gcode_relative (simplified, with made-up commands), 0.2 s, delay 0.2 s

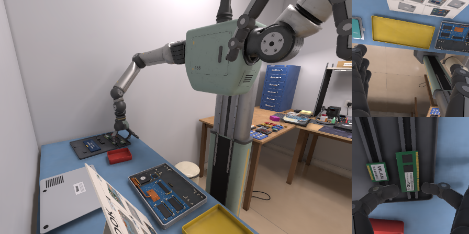R 327 -496 20, -2 0 -100, -100 -5 2, 32, tips 0 -26 129, 23 99 132, 0 24 131, -23 98 133. L 412 362 514, 0 0 -100, 0 -100 0, 126, tips 0 76 145, 23 -74 147, 0 -74 147, -23 -74 147. Base. Camera 690 464 482, -62 -73 -28, -77 64 3

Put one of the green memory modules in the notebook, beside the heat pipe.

T1 G91 G1 X-0.8 Y0.0 Z-2.6 A0.0 B0.0 C0.0 S32.6
